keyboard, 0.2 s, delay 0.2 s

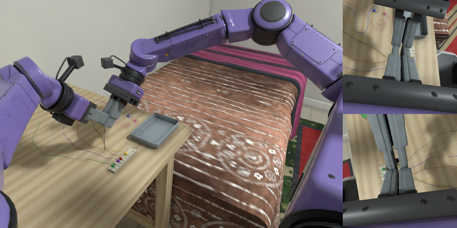R -156 374 525, -44 70 -56, -78 0 62, 7. L -167 351 512, 43 71 55, 79 0 -62, 7. Camera 486, 3 54 84, 100 -5 0

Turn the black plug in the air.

R> x2 L> z19
